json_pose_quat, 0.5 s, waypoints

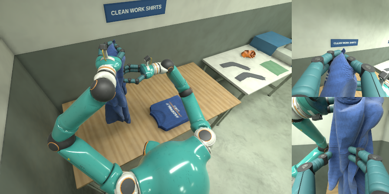R 401 62 661, 7 100 1, 100 -7 1, 39, tips 0 -29 145, 12 28 147, -12 28 147. L 439 88 799, 90 -43 4, -43 -90 0, 3, tips 0 12 145, 12 -5 147, -12 -10 144. Base. Camera -76 219 1099, 56 -33 -76, -47 -88 4
{"right": {"position": [0.401, 0.062, 0.661], "rotation": [0.483, -0.510, -0.483, -0.522], "gripper": 0.039, "thumb": [0.000, -0.029, 0.145], "index": [0.012, 0.028, 0.147], "middle": [-0.012, 0.028, 0.147]}, "left": {"position": [0.439, 0.088, 0.799], "rotation": [0.161, 0.675, -0.154, 0.704], "gripper": 0.003, "thumb": [0.000, 0.012, 0.145], "index": [0.012, -0.005, 0.147], "middle": [-0.012, -0.010, 0.144]}, "base": [0.000, 0.000, 0.000]}

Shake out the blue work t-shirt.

{"right": {"position": [0.403, 0.075, 0.661], "rotation": [0.407, -0.574, -0.404, -0.584], "gripper": 0.040}, "left": {"position": [0.439, 0.088, 0.800], "gripper": 0.000, "thumb": [0.000, -0.015, 0.130], "index": [0.012, 0.018, 0.134], "middle": [-0.012, 0.005, 0.137]}, "base": [-0.001, 0.000, 0.000]}
